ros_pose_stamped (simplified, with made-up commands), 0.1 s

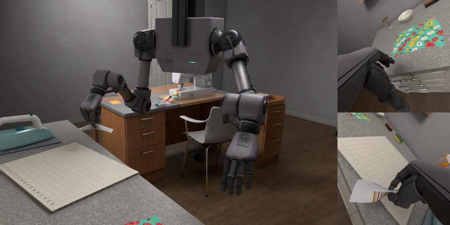R 392 -278 288, 0 0 -100, 100 8 0, 0, tips 15 39 123, 21 53 124, 5 45 63, -12 43 55, -28 40 51. L 595 426 296, 0 0 -100, -100 0 0, 96, tips 15 12 123, 26 -105 124, 5 -106 125, -16 -106 122, -40 -102 103. Base. Camera 1381 643 721, -84 -46 -27, -48 88 0
right_pose: {position: {x: 0.3920, y: -0.2776, z: 0.2879}, orientation: {x: -0.677, y: -0.736, z: 0.000, w: 0.001}}
right_gripper: {position: 0.0000}
right_thumb: {thumb_x: 0.0148, thumb_y: 0.0388, thumb_z: 0.1228}
right_index: {index_x: 0.0209, index_y: 0.0526, index_z: 0.1238}
right_middle: {middle_x: 0.0050, middle_y: 0.0447, middle_z: 0.0625}
right_ring: {ring_x: -0.0118, ring_y: 0.0433, ring_z: 0.0555}
right_little: {little_x: -0.0277, little_y: 0.0401, little_z: 0.0506}
left_pose: {position: {x: 0.5945, y: 0.4265, z: 0.2956}, orientation: {x: -0.707, y: 0.707, z: -0.002, w: 0.001}}
left_gripper: {position: 0.0960}
left_thumb: {thumb_x: 0.0150, thumb_y: 0.0120, thumb_z: 0.1231}
left_index: {index_x: 0.0259, index_y: -0.1054, index_z: 0.1244}
left_middle: {middle_x: 0.0050, middle_y: -0.1062, middle_z: 0.1253}
left_ring: {ring_x: -0.0161, ring_y: -0.1063, ring_z: 0.1217}
left_little: {little_x: -0.0397, little_y: -0.1020, little_z: 0.1032}
base: {forward: 0.0000, left: 0.0000, turn_left: 0.000}

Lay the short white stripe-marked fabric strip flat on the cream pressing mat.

right_pose: {position: {x: 0.3899, y: -0.2792, z: 0.2876}, orientation: {x: -0.677, y: -0.736, z: 0.000, w: 0.001}}
right_thumb: {thumb_x: 0.0162, thumb_y: 0.0450, thumb_z: 0.1207}
right_index: {index_x: 0.0209, index_y: 0.0462, index_z: 0.1208}
right_ring: {ring_x: -0.0116, ring_y: 0.0433, ring_z: 0.0555}
right_little: {little_x: -0.0275, little_y: 0.0399, little_z: 0.0511}
left_pose: {position: {x: 0.5924, y: 0.4246, z: 0.2937}, orientation: {x: -0.707, y: 0.707, z: 0.000, w: 0.000}}
base: {forward: 0.0199, left: 0.0173, turn_left: 0.050}
